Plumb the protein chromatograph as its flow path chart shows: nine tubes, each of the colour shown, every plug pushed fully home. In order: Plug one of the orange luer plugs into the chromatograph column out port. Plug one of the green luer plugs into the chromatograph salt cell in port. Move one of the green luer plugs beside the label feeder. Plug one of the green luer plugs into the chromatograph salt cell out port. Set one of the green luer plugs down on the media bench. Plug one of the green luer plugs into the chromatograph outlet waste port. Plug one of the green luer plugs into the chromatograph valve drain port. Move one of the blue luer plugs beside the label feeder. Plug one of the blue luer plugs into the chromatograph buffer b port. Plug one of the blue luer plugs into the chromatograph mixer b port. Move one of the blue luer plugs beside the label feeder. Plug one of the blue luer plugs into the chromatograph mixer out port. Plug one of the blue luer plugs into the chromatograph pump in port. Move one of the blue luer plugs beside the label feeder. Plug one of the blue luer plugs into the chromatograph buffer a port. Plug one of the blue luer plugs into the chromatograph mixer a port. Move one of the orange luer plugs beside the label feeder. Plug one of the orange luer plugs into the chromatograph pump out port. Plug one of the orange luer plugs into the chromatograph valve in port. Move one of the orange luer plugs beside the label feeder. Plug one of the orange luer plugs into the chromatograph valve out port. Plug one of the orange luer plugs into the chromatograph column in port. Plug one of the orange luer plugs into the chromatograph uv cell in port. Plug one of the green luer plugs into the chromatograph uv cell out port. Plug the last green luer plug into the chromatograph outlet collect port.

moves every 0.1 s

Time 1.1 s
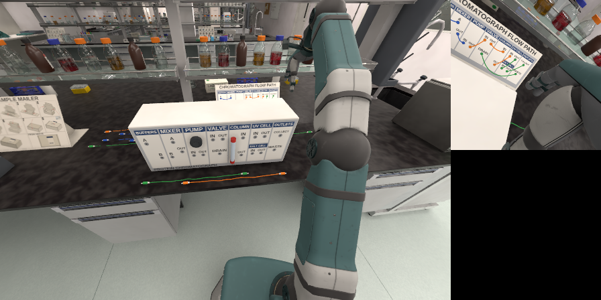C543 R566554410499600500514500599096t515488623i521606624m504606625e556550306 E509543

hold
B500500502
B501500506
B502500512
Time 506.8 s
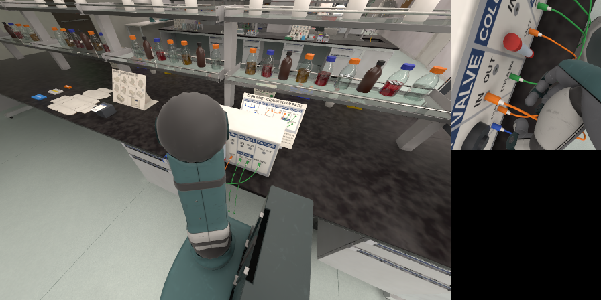C545 R474633401453548575551583479011t517528606i517566608m507543574e490532295 E434546

R474479476504483495500
R473483480505482495500
R473487482505482495500
R474491484504483494500
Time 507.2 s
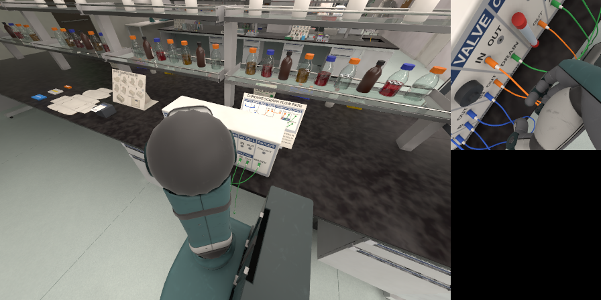C545 R462625390438547563562579502011t517528606i517566608m507543574e492531283 E434546

R475494485504483494500
R475496487504482494500
R475497487504482494500
R476498488504483494500
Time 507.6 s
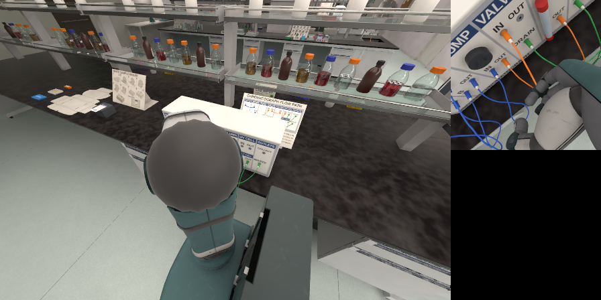C545 R452623384428550549566572523011t517528606i517566608m507543574e494531278 E434546

R477500489504483494500
R477501489504483493500
R477501490504483493500
R477501490504483493500
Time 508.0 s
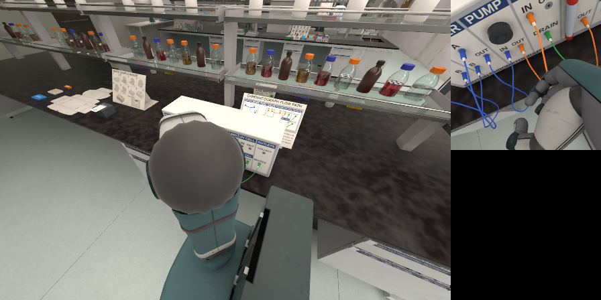C545 R443624380423555533564563543011t517528606i517566608m507543574e494531278 E434546

R477502490504483494500
R478502489505483494500
R478502489505483494500
R477501490505483494500
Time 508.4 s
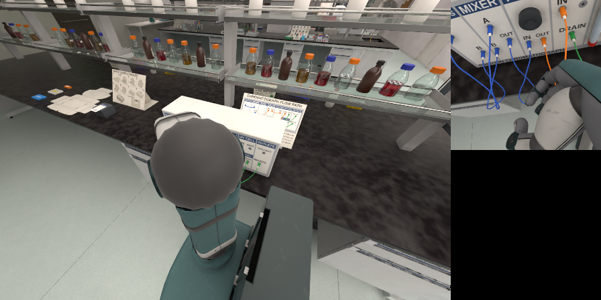C545 R434625375423561518556553563011t517528606i517566608m507543574e494531279 E434546

R477501490505483494500
R477502489505483494500
R477502489505483494500
R477501490505483494500
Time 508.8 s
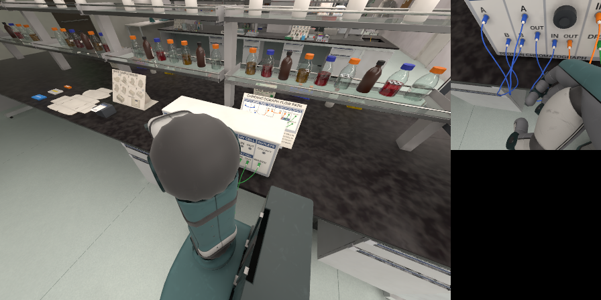C545 R425626370426567504543543579011t517528606i517566608m507543574e493531281 E434546

R477501490506483494500
R477501489506483495500
R477502489506484495500
R477502489506483494500
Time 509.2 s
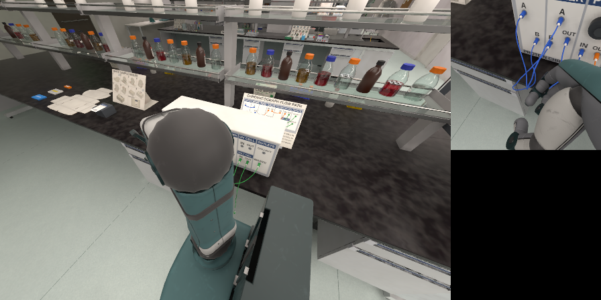C545 R416627365433574493525532591011t517528606i517566608m507543574e492531284 E434546

R476502489506483494500
R476501488506484495500
R477501488507484495500
R477501488507483495500
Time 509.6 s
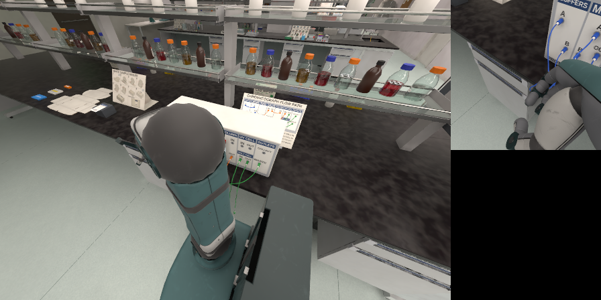C545 R408628361441580485507523597011t517528606i517566608m507543574e489531287 E434546

R476501488507483495500
R476502488507484495500
R477502488507484495500
R477501488508484496500
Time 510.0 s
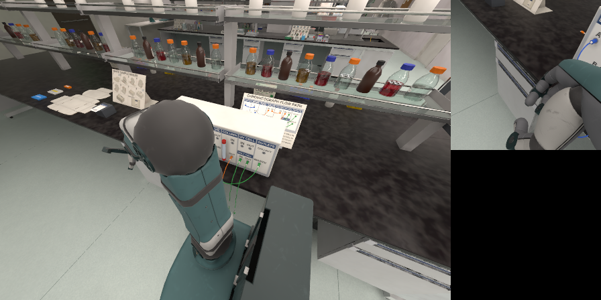C545 R398629356453586481481511598011t517528606i517566608m507543574e486532289 E434546

R476502487508484496500
R476501487508484496500
R476502487508484495500
R477502487508484495500
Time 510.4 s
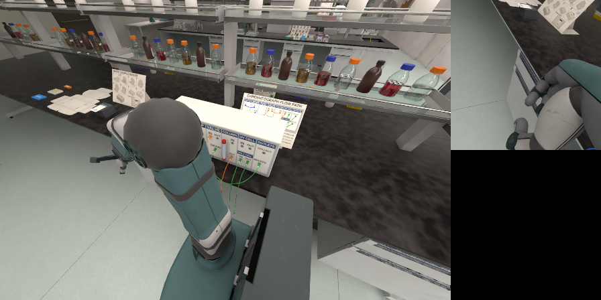C545 R389630351464592482459502591011t517528606i517566608m507543574e481532292 E434546

R477502487508484496500
R476501487509484496500
R477502487509484496500
R477502487508485497500
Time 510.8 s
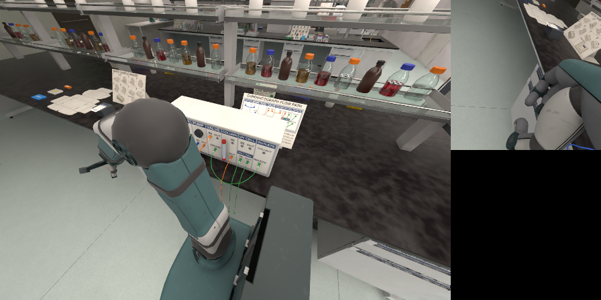C545 R380631346474596487438494578011t517528606i517566608m507543574e476533294 E434546

R479502487507487497500
R483501490506489498500
R488501492505492499500
hold
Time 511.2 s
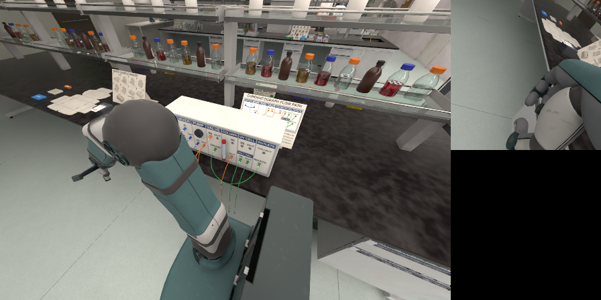C545 R373631343478597491427490568011t517528606i517566608m507543574e472534295 E434546

R498500498501499500500
hold
hold
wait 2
B502500501
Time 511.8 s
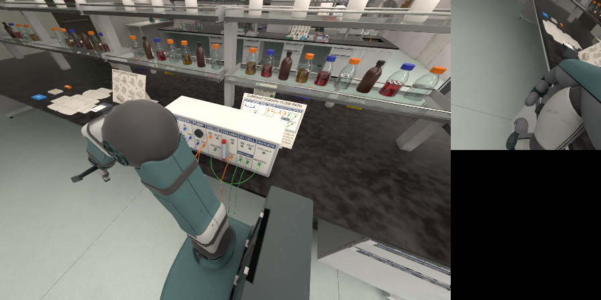C545 R373631343478597491427490568011t517528606i517566608m507543574e472534295 E434546

B509500501
B520500501
B531500501
B540500502
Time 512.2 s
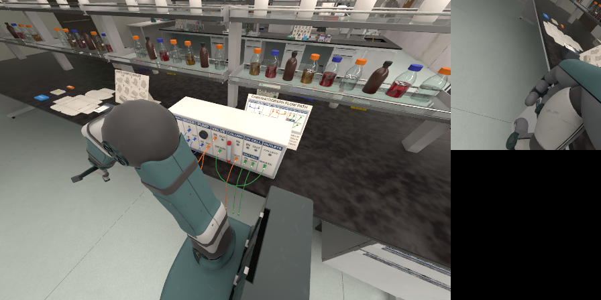C545 R373631343478597491427490568011t517528606i517566608m507543574e474534294 E434546

B548500503
B556500504
B562500504
B566500504
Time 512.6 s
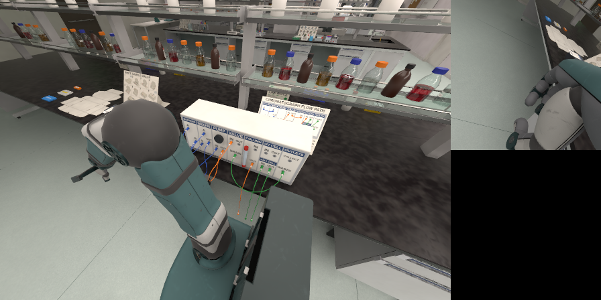C545 R373631343478597491427490568011t517528606i517566608m507543574e475534293 E434546

B568500504
B569500505
B568500505
B565500505
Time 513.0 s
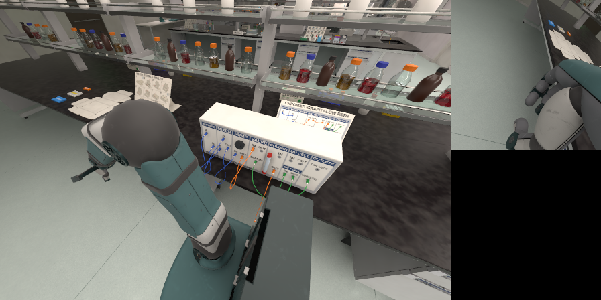C545 R373631343478597491427490568011t517528606i517566608m507543574e475534293 E434546

B561500504
R501499499500500500500 B555500504
B548500503
B539500502
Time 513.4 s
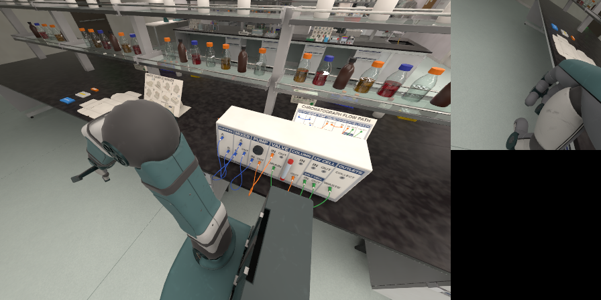C545 R373631342479597491427490568011t517528606i517566608m507543574e474534294 E434546

R501499500 B529500502
B518500501
B509500500
B506500499
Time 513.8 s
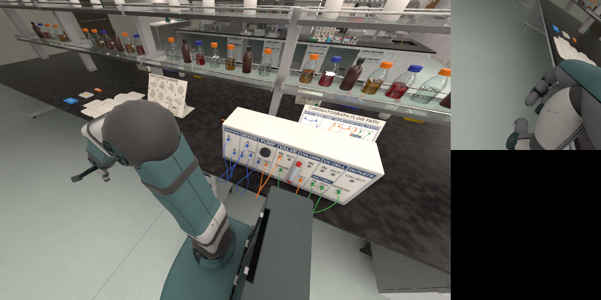C545 R373631343479597491427490568011t517528606i517566608m507543574e472534295 E434546

B512500498
B523500498
B535500498
B544500497
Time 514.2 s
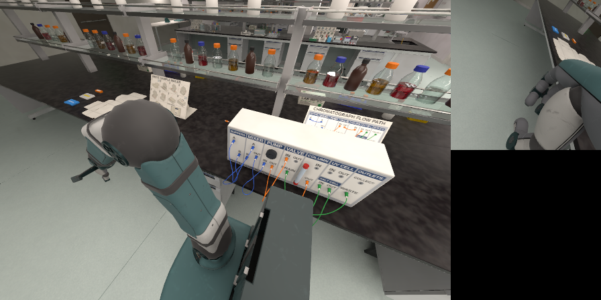C545 R373631343478597491427490568011t517528606i517566608m507543574e474534294 E434546

B551500496
B558500495
B563500495
B567500495
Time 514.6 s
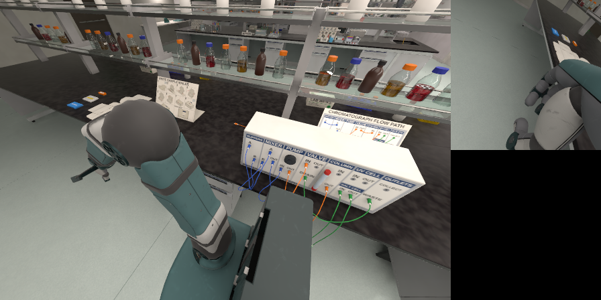C545 R373631342478597491427490568011t517528606i517566608m507543574e475534293 E434546

B569500495
B569500494
B568500494
B565500495
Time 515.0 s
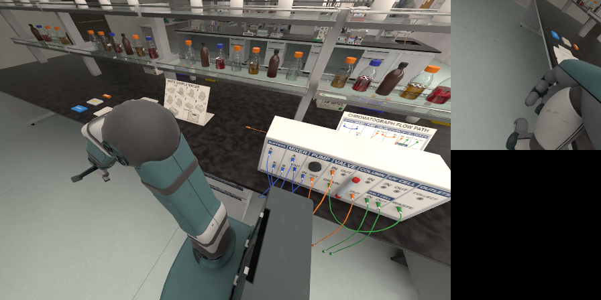C545 R373631343478597491427490568011t517528606i517566608m507543574e475534293 E434546

B560500495
B554500496
B547500496
B538500497
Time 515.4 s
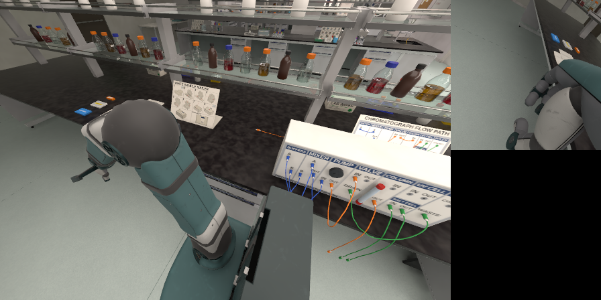C545 R373631342479597491427490568011t517528606i517566608m507543574e474534294 E434546

B528500498
B517500499
hold
hold
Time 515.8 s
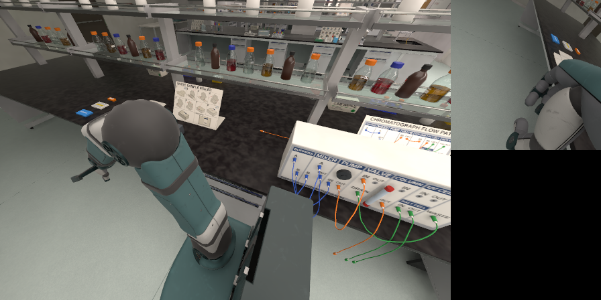C545 R373631342479597491427490568011t517528606i517566608m507543574e472534295 E434546

hold
hold
hold
B500500498
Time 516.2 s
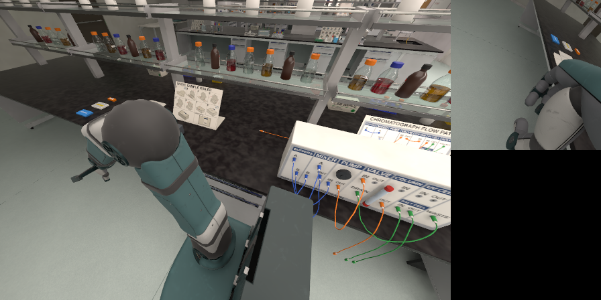C545 R373631343478597491427490568011t517528606i517566608m507543574e472534295 E434546

B500500494
B501500487
B501500479
R500500501 B502500471
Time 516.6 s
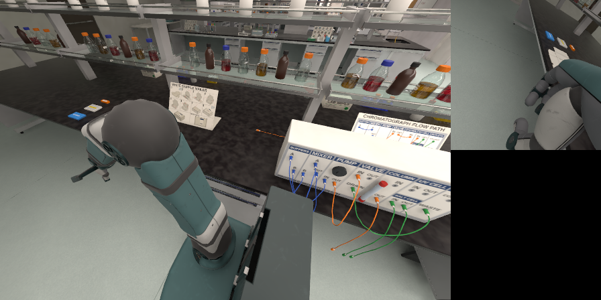C545 R373631343479597491427490568011t517528606i517566608m507543574e472534294 E434546

B502500465
B502500459
B502500453
B503500446
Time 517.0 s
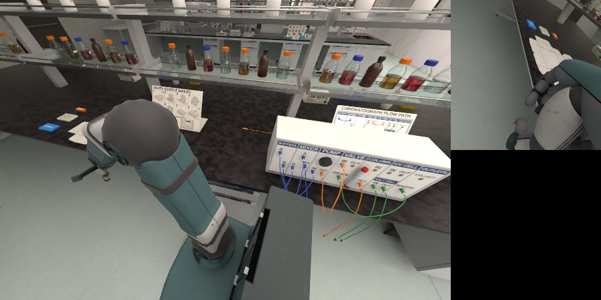C545 R373631343478597491427490568011t517528606i517566608m507543574e471534294 E434546

R500500501 B503500441
B504500436
B504500432
B504500427
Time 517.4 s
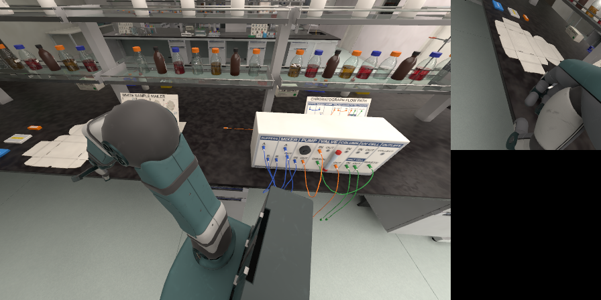C545 R373631343479597491427490568011t517528606i517566608m507543574e472534294 E434546

R501500501 B504500424
B504500420
B504500418
B505500416
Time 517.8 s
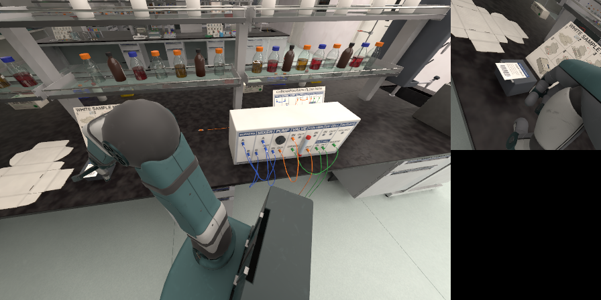C545 R373631343479597492427490568011t517528606i517566608m507543574e471534294 E434546

B505500415
B505500413
B505500413
B505500414
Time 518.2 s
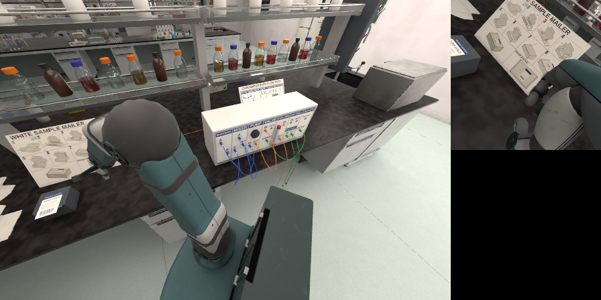C545 R373631343479597492427490568011t517528606i517566608m507543574e471534294 E434546

B504500415
B504500417
B505500419
B505500422
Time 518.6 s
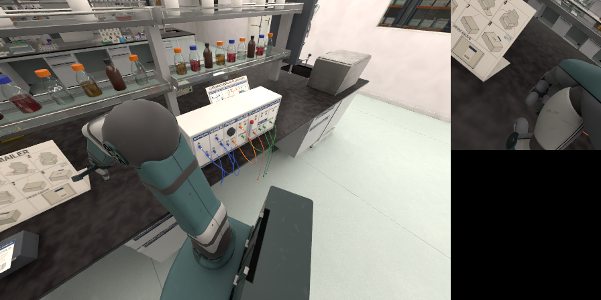C545 R373631343479597492427490568011t517528606i517566608m507543574e472534295 E434546

B504500425
B504500428
B504500433
B504500439
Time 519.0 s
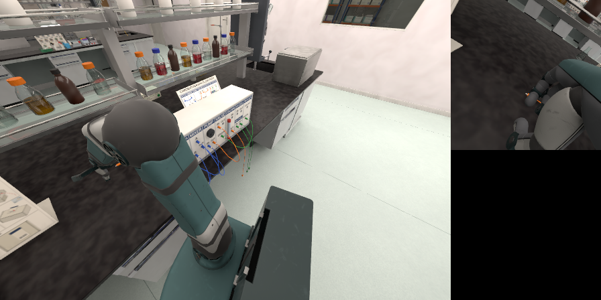C545 R373631343479597492427490568011t517528606i517566608m507543574e472534294 E434546

R500500500 B503500445
B503500450
B502500456
R500500500 B502500462
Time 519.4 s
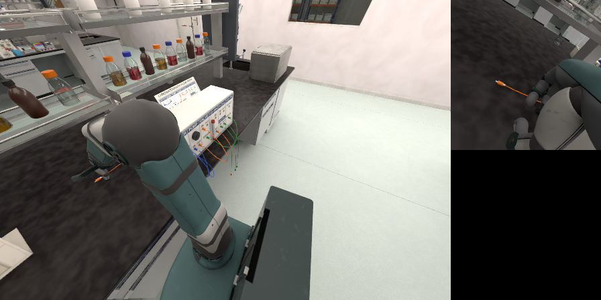C545 R373631343479597491427490568011t517528606i517566608m507543574e472534294 E434546

R500500499 B502500469
B502500477
B501500484
R500500500 B501500491
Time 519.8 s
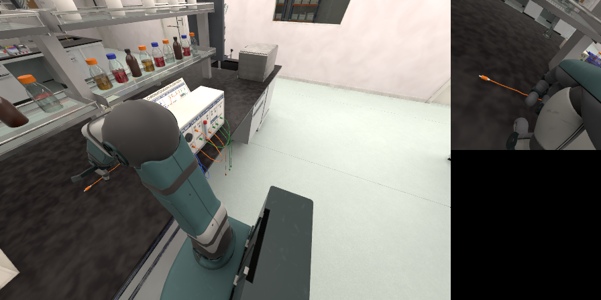C545 R373631343479597491427490568011t517528606i517566608m507543574e472534295 E434546

hold
hold
R500500500
hold
hold
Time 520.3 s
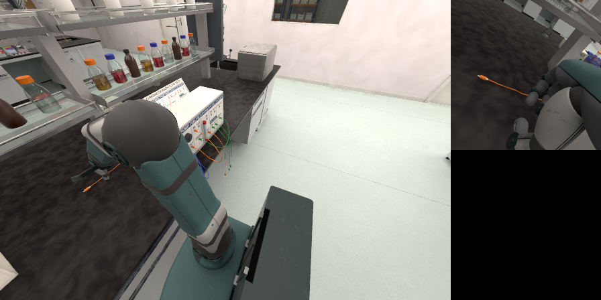C545 R373631343478597491427490568011t517528606i517566608m507543574e472534295 E434546

R489507503501498499500
R477514507501496497500
R466522511502495496500
R460525513503493496500
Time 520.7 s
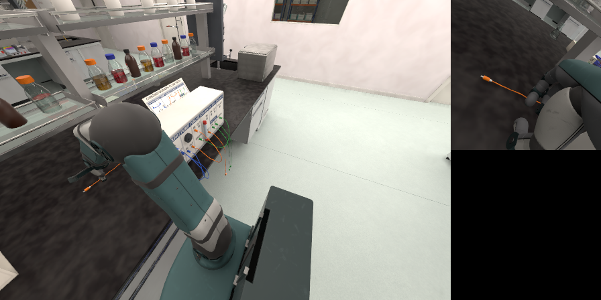C545 R363638346484598492423492563011t517528606i517566608m507543574e462538299 E434546

R456528513503492495500
R454529513503492495500
R454529514503493496500
R454529514503493496500
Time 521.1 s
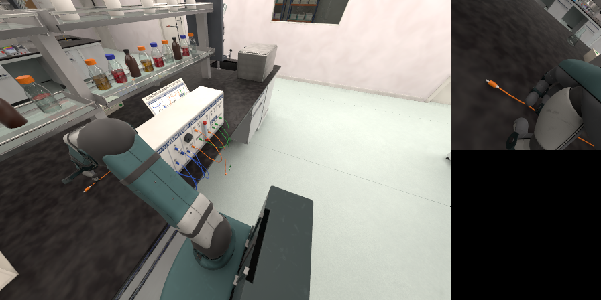C545 R344650352492600495416496554011t517528606i517566608m507543574e443551308 E434546

R455530513503493496500
R456532513503493497500
R459535513503494498500
R462538513502496498500
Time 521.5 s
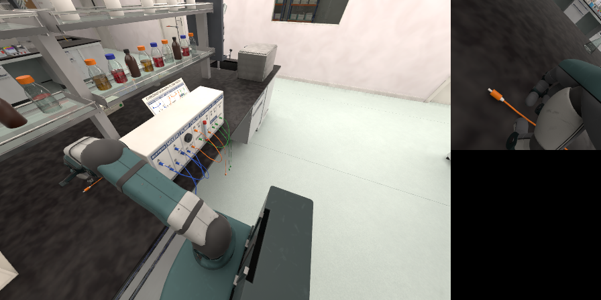C545 R326665357499600498411500546011t517528606i517566608m507543574e427570314 E434546

R466539511501497499500
R472537510501498500500
R480530507
R487521505
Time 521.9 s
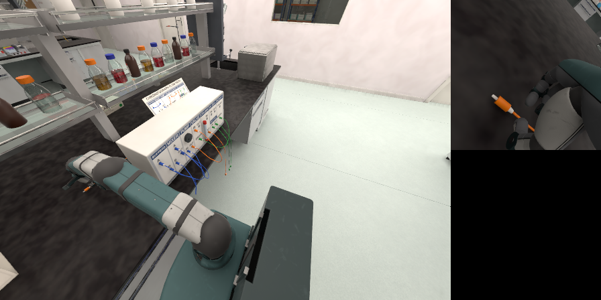C545 R316679361500600498410501543011t517528606i517566608m507543574e418592318 E434546

R493511503
hold
hold
hold
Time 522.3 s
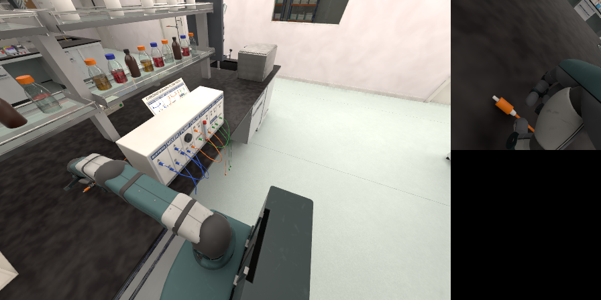C545 R314681361500600499410500543011t517528606i517566608m507543574e417596318 E434546

hold
hold
R500500501
hold
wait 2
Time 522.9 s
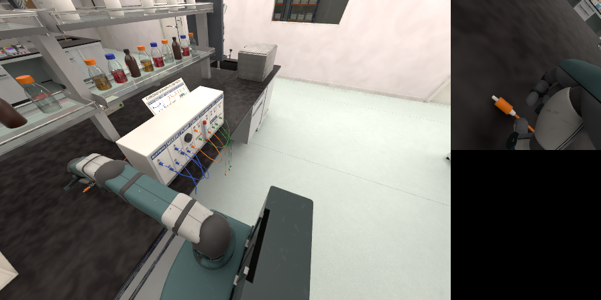C545 R314681361500600499410500544011t517528606i517566608m507543574e417596318 E434546

R496504496499500501500
R492509492498501501500
R492513492498501501500
R495513494499501501500
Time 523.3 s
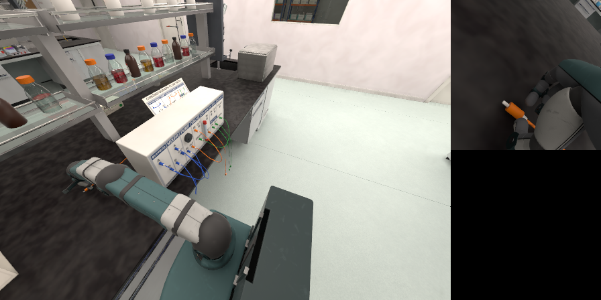C545 R312685359498600497411500545011t517528606i517566608m507543574e416600318 E434546

R497510497
R499508499t500505500i500495500
R500506500
R500504500
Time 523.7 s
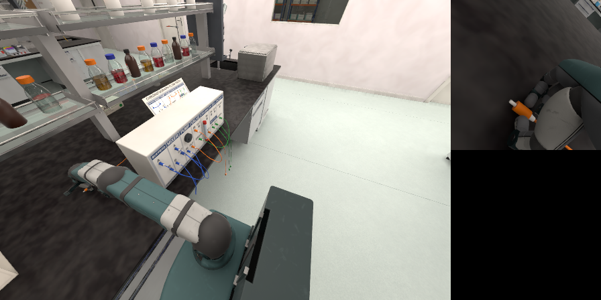C545 R311687358498600497411499545006t517531606i518562607m507543574e415603318 E434546

Ri500495500
Rt500502500
R501504499i500495500
Rt500503500i500495500
